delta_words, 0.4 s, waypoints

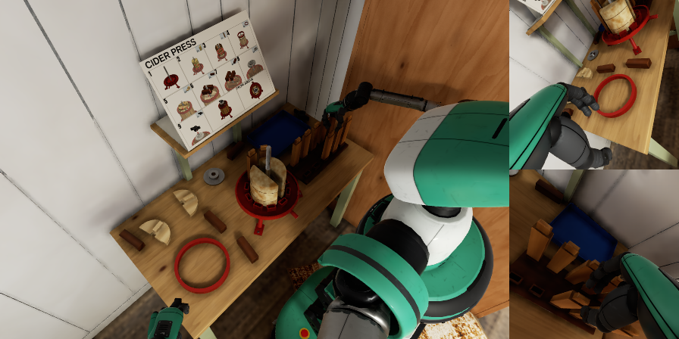R 309 936 921, 11 99 -10, -71 14 69, 26, tips 15 26 125, 24 67 126, 6 68 126, -10 41 66, -22 39 60. L -205 907 169, 0 99 12, -3 12 -99, 58, tips 15 -10 124, 24 -83 125, 6 -83 125, -10 -40 66, -21 -39 60. Base. Camera 1168, -1 80 60, 100 1 0

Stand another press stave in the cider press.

R down 9 tipaway 1 tipleft 1 open 4t500496500i500504500m500503500r500500500l500500499 L down 1 tipaway 0 open 1t500500500i500500500m500500500r500500500l500500500 B500500500
